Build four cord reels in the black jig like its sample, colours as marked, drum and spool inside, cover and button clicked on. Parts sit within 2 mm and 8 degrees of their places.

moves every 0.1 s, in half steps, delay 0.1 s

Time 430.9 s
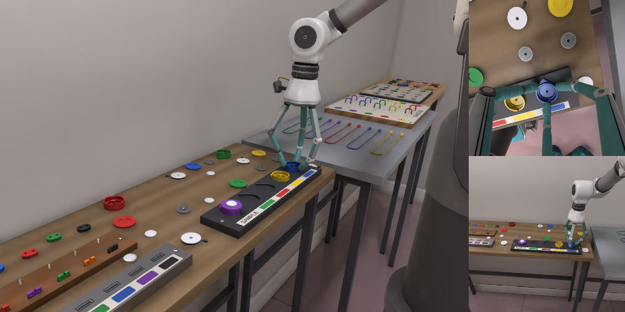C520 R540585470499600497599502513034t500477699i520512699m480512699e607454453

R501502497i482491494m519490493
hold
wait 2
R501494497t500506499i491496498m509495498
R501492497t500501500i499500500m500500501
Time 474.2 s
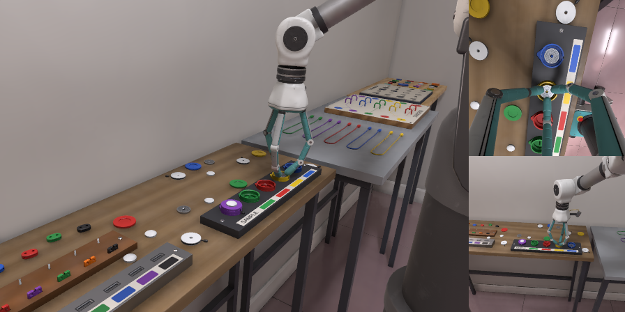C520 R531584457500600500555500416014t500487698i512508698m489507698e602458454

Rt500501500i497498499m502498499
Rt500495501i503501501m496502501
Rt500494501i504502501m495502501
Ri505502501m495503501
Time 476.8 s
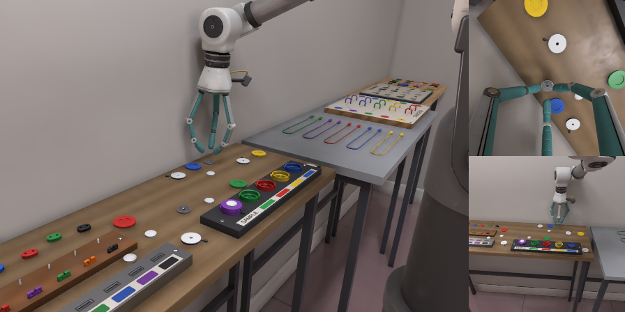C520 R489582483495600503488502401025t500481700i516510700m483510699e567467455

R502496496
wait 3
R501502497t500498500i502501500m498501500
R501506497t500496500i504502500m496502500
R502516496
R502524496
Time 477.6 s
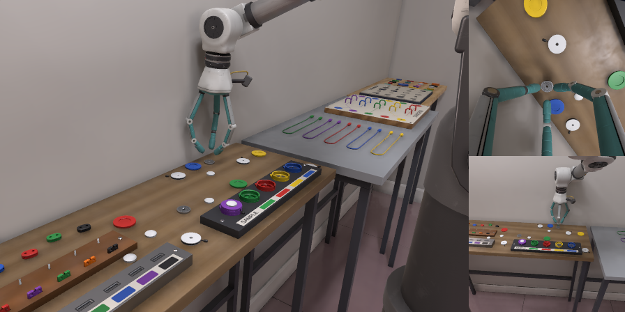C520 R489583483495600503488502401030t500479700i518511700m482511699e568468455

R501530497
R501530497
R501524497
R501516497
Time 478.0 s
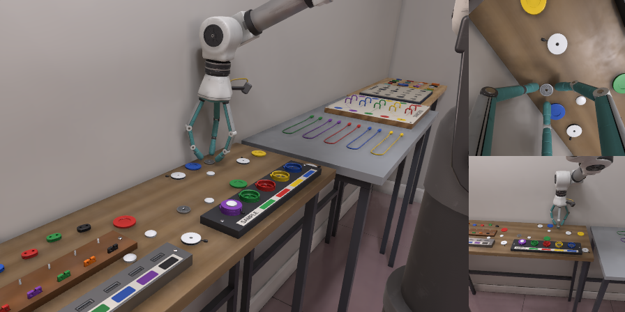C520 R489587483495600503488502401034t500477700i520512700m480512699e566470454

R501508497
R501502497
hold
hold
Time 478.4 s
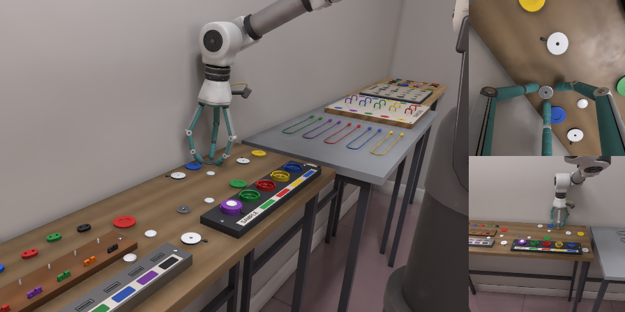C520 R489589483495600503488502401034t500477700i520511699m480512699e565471454

Rt500506500i496498501m504497500
hold
Rt500506500m504498500
Rt500506500i495498500m504498500
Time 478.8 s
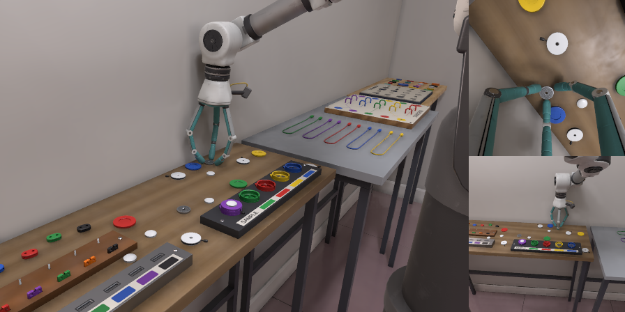C520 R489589483496600503488502401026t500483700i518510699m483509699e565471454

Rt500506500i495498500m504498500
Rt500500499i496498500m500499500
Rt500503499i499499500m502498499
Rt500509497i492495497m510494496
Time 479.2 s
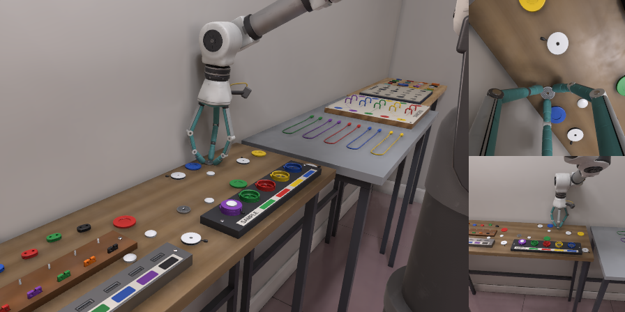C520 R489589483495600503488502401022t500485700i515509699m484509700e565472454

R501500497
R501496497
R503490498t500506498i493496498m509495497
R503482498t500507498i491496498m510494497
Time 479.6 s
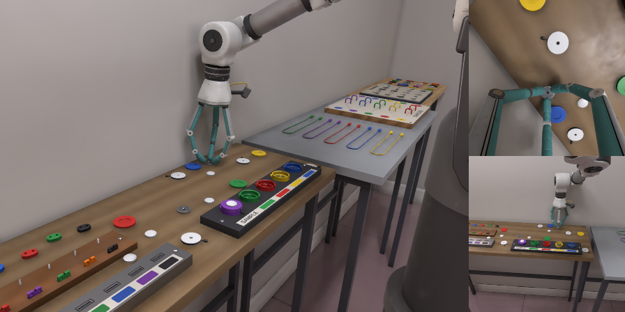C520 R489589483495600503488502401014t500490699i513507698m487508698e565471454

R502470496t500508497i490495496m511493496
R501458494500502500500t500509497i488494496m512492496
R510446482m512493496
R527440461499500498500
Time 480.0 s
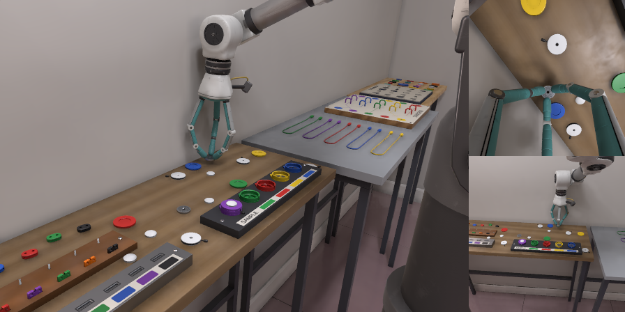C520 R489585483495600503488502401014t500490698i513508699m487508699e567469455

R551446436498500497500i489493496
R572464408
R585482392498500497500e581470504
R591492384497500495500
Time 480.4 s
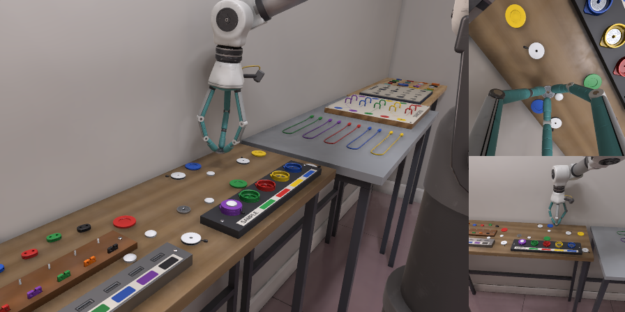C520 R498577473496600503488502401014t500490698i513508699m487508699e576464457

R592496381
R592498381497500495500i488493495m513492495
R585500388m512493495
R576506403495500496500
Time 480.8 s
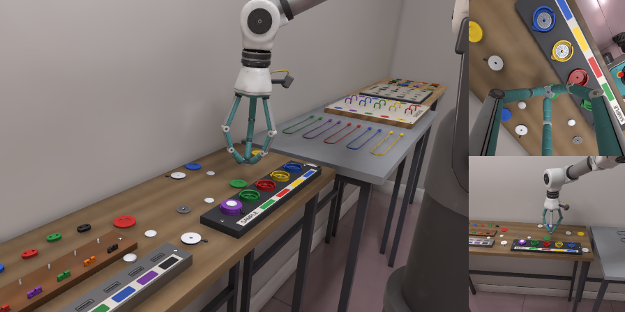C520 R513577454498600502488502401014t500490698i513508699m487508699e590460456

R554512429
R532518458
R513518480499500498500
hold
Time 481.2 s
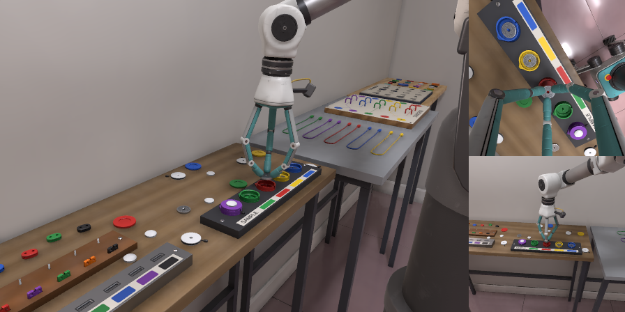C520 R521579443500600500488500401014t500490698i513508699m487508699e596459455

hold
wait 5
R498498497
hold
hold
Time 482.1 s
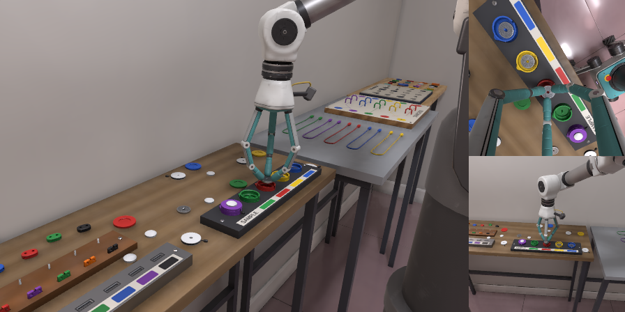C520 R522581443500600500488500401014t500490698i513508699m487508699e596460455

hold
hold
R500502500
R499508503
R499512503
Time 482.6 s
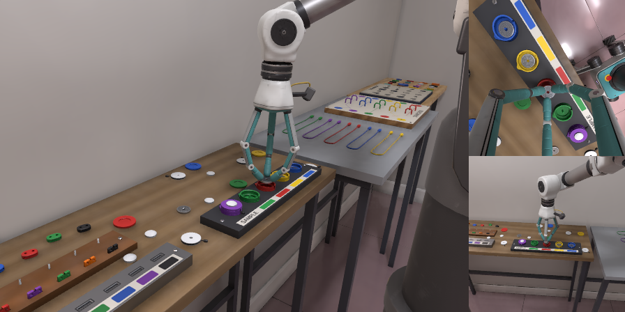C520 R521581443500600500488500401014t500490698i513508699m487508699e595460455

R500514500
R502512499
R502508499
R501504497
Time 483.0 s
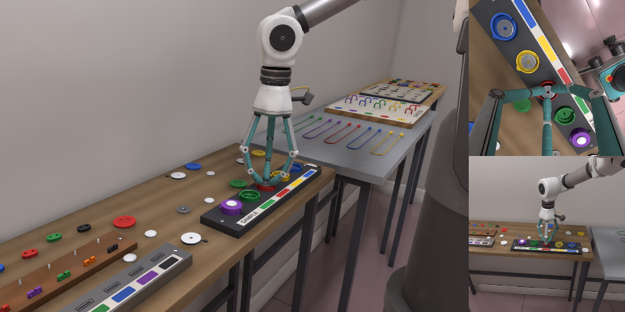C520 R521584444500600500488500401014t500490698i513508699m487508699e594461455

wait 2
Ri489494496m511493496
Rt500505498i492496497m508495497
Rt500497500i498499499m502499499
Rt500492501i502501501m497501501
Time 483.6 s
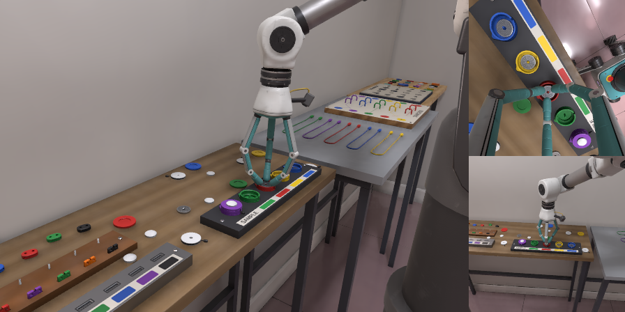C520 R521584444500600500488500401014t500490698i513507699m487508699e594462455

Rt500492501i503502501m496502501
Rt500493501i503503501
R500496500t500493501i504503501m495503501
R500488500t500493502m495503502
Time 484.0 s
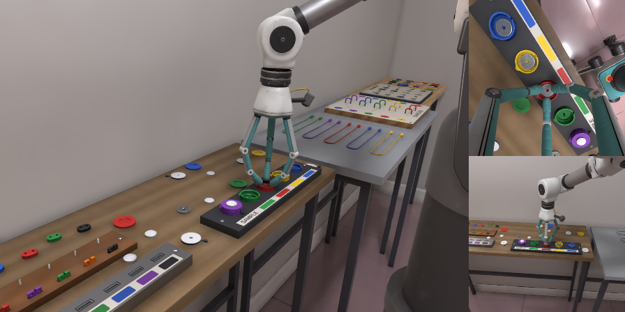C520 R521584443500600500488500401018t500486698i514508699m487507699e594462455

R496476498t500492502i504503501m495503501
R477464486m495503501e489486505
R453456471t500501500i499500500m499500500e469490508
R423466452t500504500i499499500m502499500
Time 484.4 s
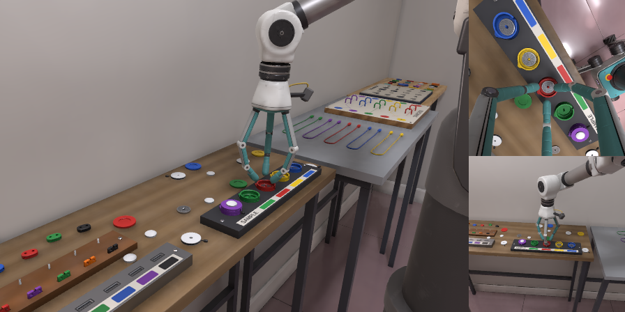C520 R519580443500600500488500401030t500478700i518511700m481511700e594461455

R400480438
R386490431i499499500
R381496427
R379496428
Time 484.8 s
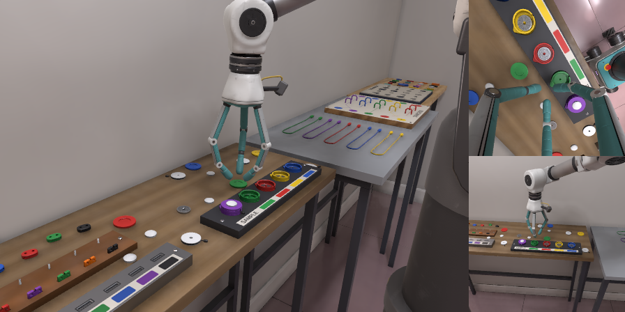C520 R503577433500600500488500401025t500482700i516510700m484510700e581463457

R384500428e380526485
R398508438
R417518449
R449526466
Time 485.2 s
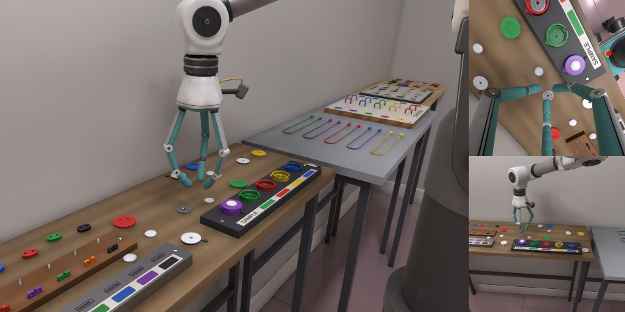C520 R485578423501600500488500401024t500482700i516509700m484509700e561467454

R476524482
R494516494
hold
hold
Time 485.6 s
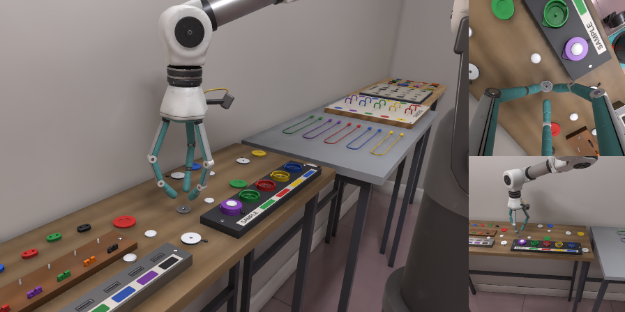C520 R480582420500600500488500401024t500482700i516509700m484509700e554471452

R501498497
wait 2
R501502497t500495500i504502500m496502500
R502506496i505502500
R502518496i504502500
R501526497
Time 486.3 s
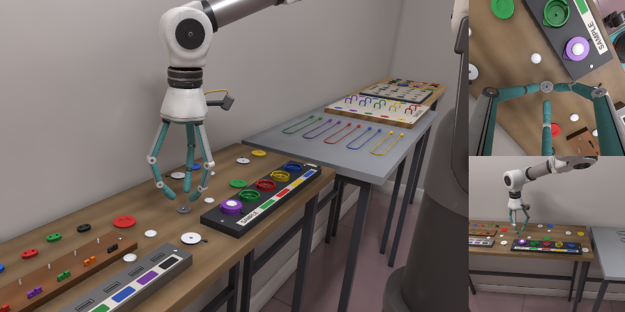C520 R480583420500600500488500401032t500478700i519511700m481511700e554471452

R501532497
R501530497
R501524497
R501518497
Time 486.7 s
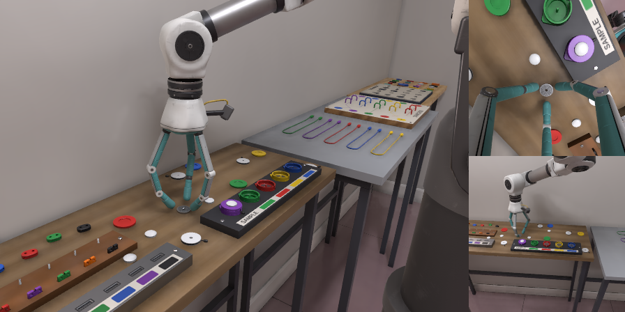C520 R480587420500600500488500401034t500477700i520512700m480512700e553474451

hold
hold
hold
Rt500504500i497499500m503499500
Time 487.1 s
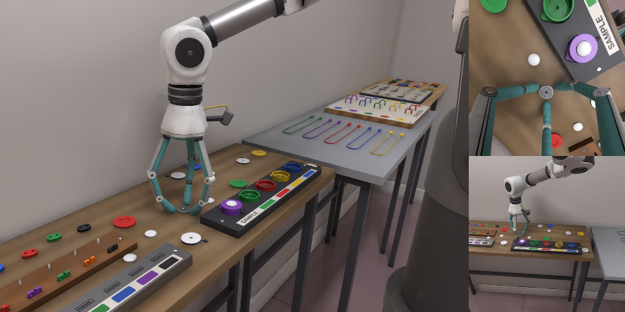C520 R480589420500600500488500401034t500477700i521512700m480512700e552475450

Rt500506500i495498500m505497500
hold
Rt500506500i496497500m504497500
Rt500506500i496497500m504497500
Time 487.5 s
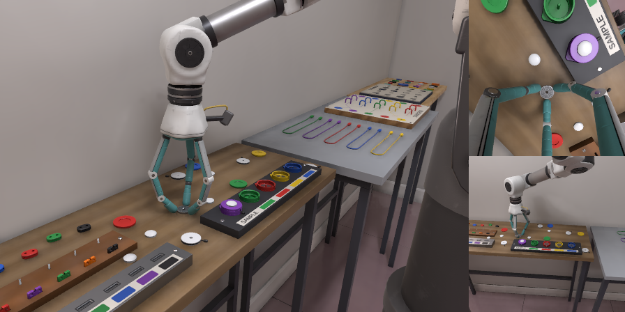C520 R480589420500600500488500401025t500481700i516510700m484509700e552475450

Rt500501500i496497500m501500500
Rt500506497i493496497m507496497
Rt500508497i491495496m509495496
Ri492496497
R502498496i493496498
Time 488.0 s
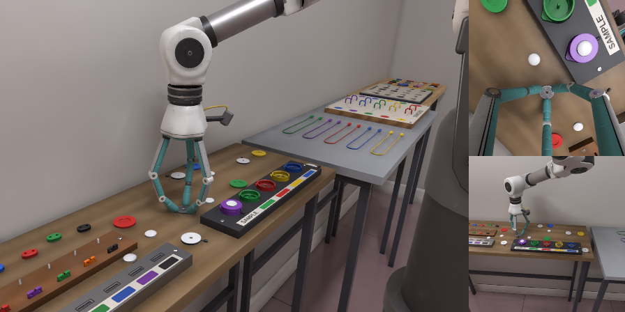C520 R480589420500600500488500401018t500484699i514508698m487508698e552475450

R502494496t500505499i493496498m507496498
R502488496t500506498i491495497m509495497
R501478497t500507498i490494497m510494497
R501464497i488494496m512494496
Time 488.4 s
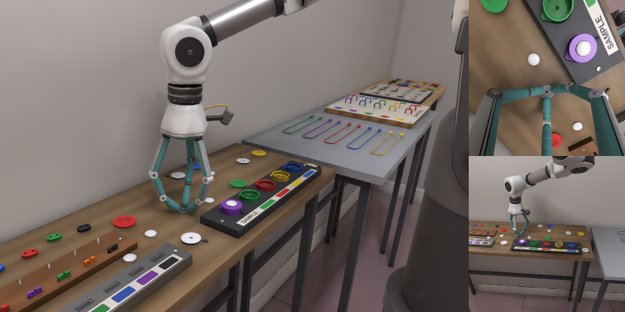C520 R480589420500600500488500401014t500488698i513507698m488507698e553475451

R507454500t500508497i487493495m514493495
R528444506t500509497i485492494m515492494
R554440513t500510496i484492493m517491493e561458525
R580454520t500511496i483491493
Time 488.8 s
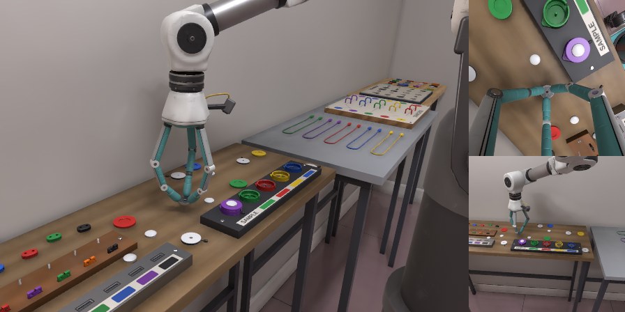C520 R481583420500600500488500401014t500488698i513506699m487506699e555472452

R599472524
R607488529
R608496527
R603504526
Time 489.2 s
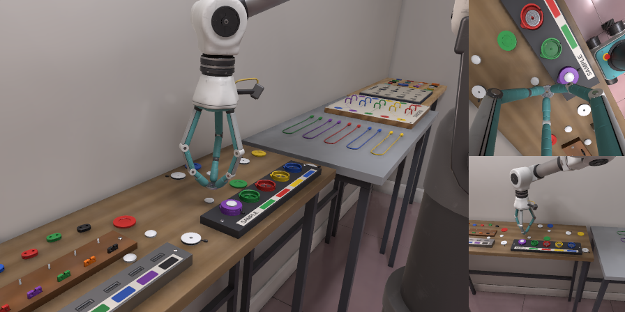C520 R496577424500600500488500401014t500488698i513506699m487506699e569466456

R590510521
R561516513
R532518505
R510514501
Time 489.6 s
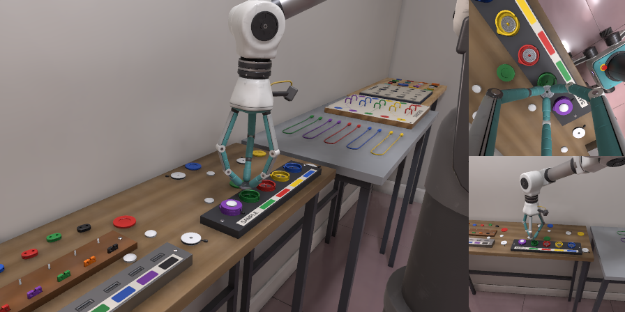C520 R511579429500600500488500401014t500488698i513506699m487506699e584463456

hold
hold
hold
hold
R502504499
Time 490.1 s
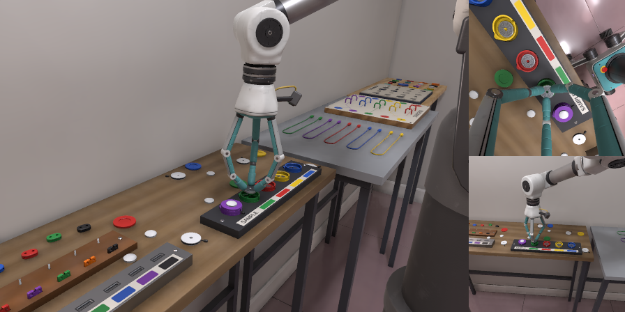C520 R512581429500600500488500401014t500488698i513506699m487506699e584464456

R500508500
R500512500
R499512498
R501512497
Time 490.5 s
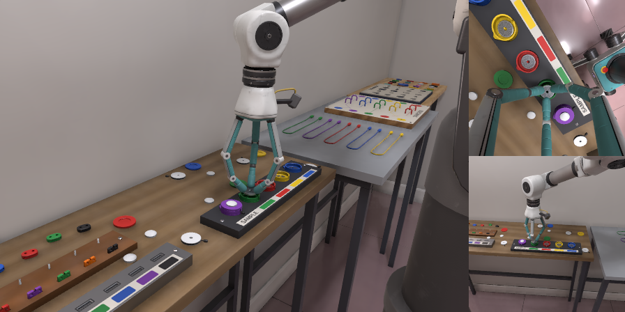C520 R512582430500600500488500401014t500488698i513506699m487506699e584464456

R501510497
hold
hold
hold
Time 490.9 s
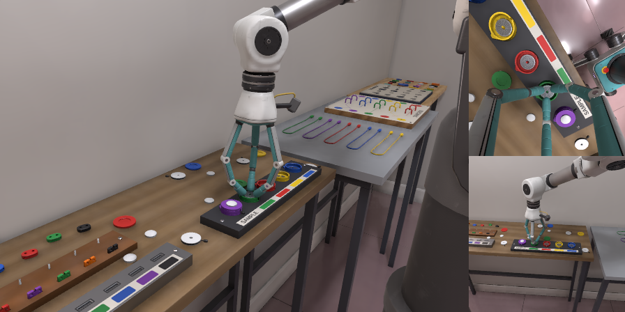C520 R512584430500600500488500401014t500488698i513506699m487506699e583465456

hold
Rt500507497i488494495m512494495
Rt500499500i496499499m504499499
Rt500494502i502502501m497502501
R501496497t500493502i503503501m496503501
R501486497i504503501m496503501
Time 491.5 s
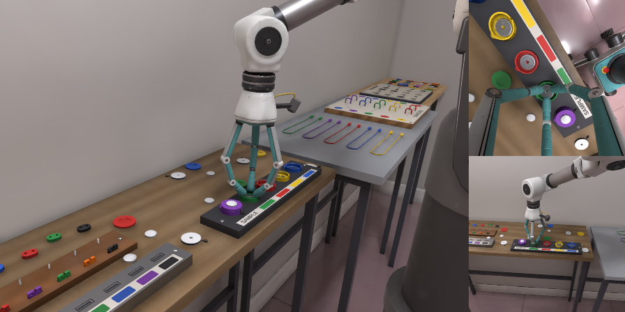C520 R512584429500600500488500401016t500486698i513507699m487507699e583465456

R498476494500504500500t500495501m496503501e507486503
R485464477500510500500t500495502e491486504
R468458454500518500500t500499500m500501500
R449466428500524500500t500501500m501500500
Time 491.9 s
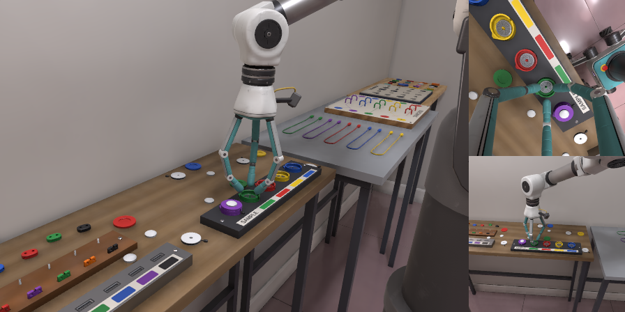C520 R511580428500600500485500401026t500480700i516509700m483510699e583464456

R436480413500528500500
R430490403500530500500
R427496399500532500500
R429498398500532500500e402534480
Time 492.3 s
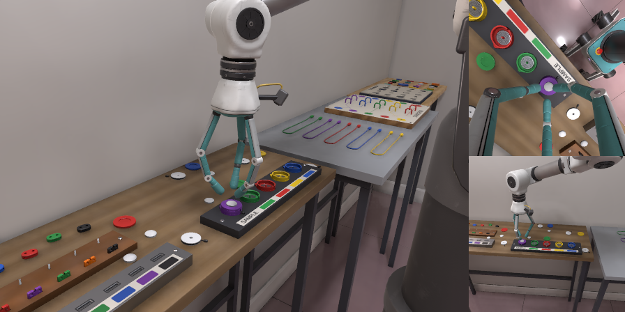C520 R501577414500600500469500405025t500481700i516509700m484510699e572467456

R429500401500530500500e401532476
R437508410500528500500
R447520425500524500500
R466526451500518500500
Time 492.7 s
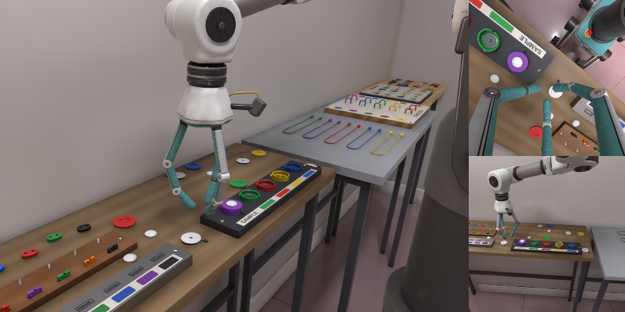C520 R489578399500600500454500411025t500481700i516510700m484510699e555473452

R484524475
R496514491501504502500
R501506497
hold
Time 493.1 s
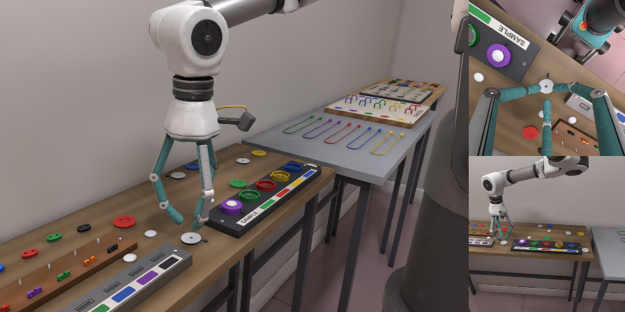C520 R486582395500600500448500414025t500481700i516510700m484510699e549477449

R501500497
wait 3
R501502497t500498500i502501500m497501500
R502506499t500492500i507504500m493504500
R502518499m493504500
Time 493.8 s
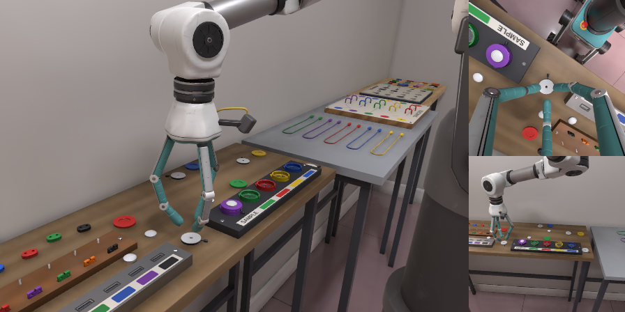C520 R486582395500600500448500414028t500480700i518510700m483510699e549478449

R501526497
R501532497
R500532496
R501526497
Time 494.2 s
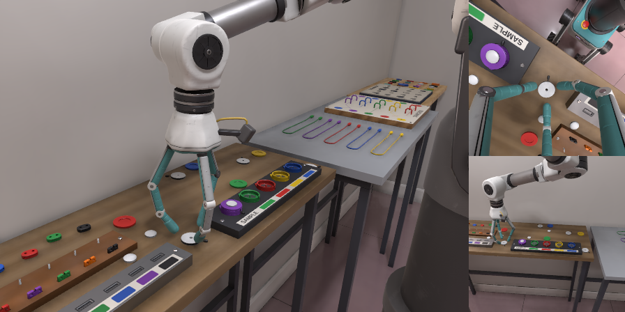C520 R486587395500600500448500414041t500473700i523513700m477514700e549479448

R501518497
hold
hold
hold
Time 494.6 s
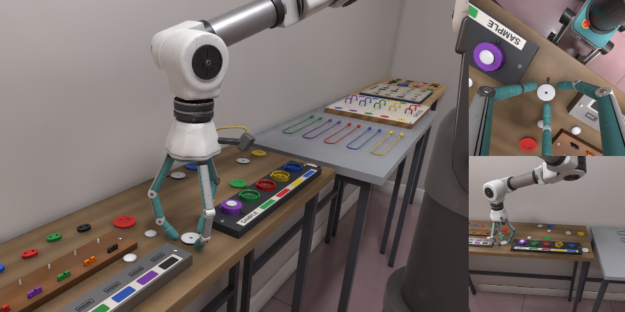C520 R486589395500600500448500414041t500473700i523513699m477513699e549481447

Rt500506500i496498500m504498500
hold
Rt500506500m504497500
Rt500506500i496498500m504497500
Ri496498500m504497500
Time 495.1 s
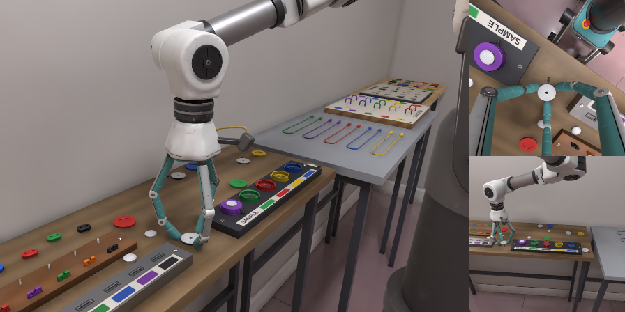C520 R486589395500600500448500414033t500477700i520512699m480512699e549481447

Rt500501499i496498500m500499500
Rt500506498i494496498m507496498
Rt500509497i492495497m510495497
hold
R502496499
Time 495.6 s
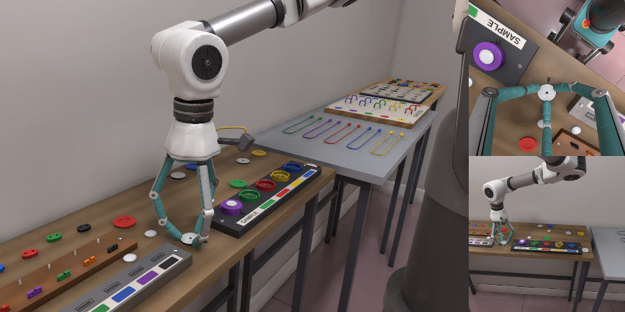C520 R486590395500600500448500414028t500480699i518510699m482511699e549481447

R502490499t500507499i492496498
R502484499t500506499m508494497
R502474499t500505499i493496498m506496498
R501460497500502500500t500506498i492496497m508495497e505476511
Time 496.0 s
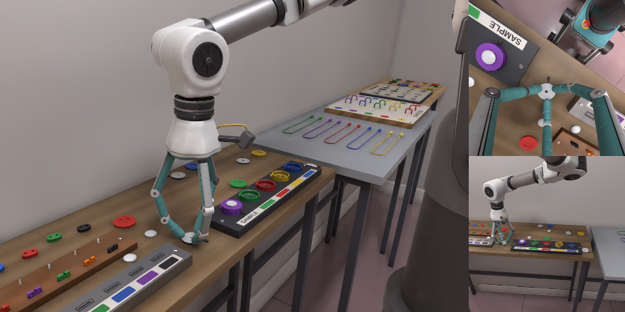C520 R486588395500600500448500414021t500483699i515509698m486509698e549481447

R509448511500508500500t500507498i491495497m509494497
R526440533500514500500t500509497i490494496m510493496
R546444560500520500500t500510497i488493496m512493496
R563462583500524500500t500511496i487492495m513492495
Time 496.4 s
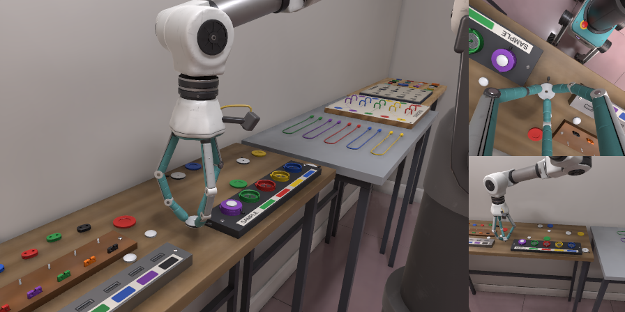C520 R488580398500600500444500417021t500483699i514509698m485509698e551477450

R575482597500526500500t500512496i486491494m515491494
R579494604500528500500t500513496i484490494m516490494e618460524
R580496605500526500500
R580496605502526499500
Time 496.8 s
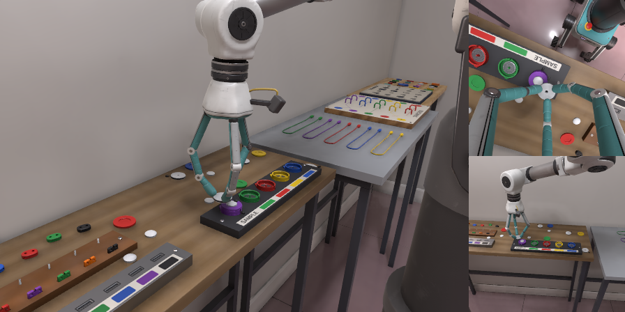C520 R500577414499600500433500426021t500484698i515509698m486509699e569470455

R580496605501526497500
R580498605502528499500
R576502599500526500500
R568508587500522500500
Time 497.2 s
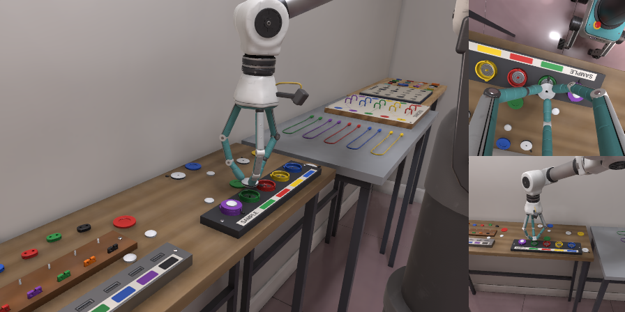C520 R513577432500600500422500437021t500484698i514509698m486509699e587464456

R551512564500516500500
R529518538502510499500
R513516516
hold
